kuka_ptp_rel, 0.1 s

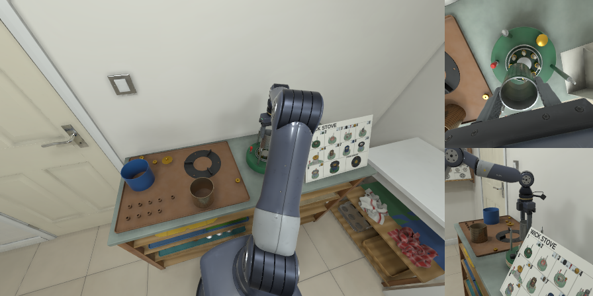R joints 28 47 56 0 77 -26, 558 -267 214, -1 0 -100, -3 -100 0, 59. Torso joints 519. Base. Head -16 45. Camera 20 130 747, 68 -19 -71, -27 -96 0

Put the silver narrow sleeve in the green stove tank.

PTP_REL {A1 0.36, A2 0.57, A3 -0.30, A4 -0.23, A5 -0.32, A6 -0.63}
GRIP(49.2)
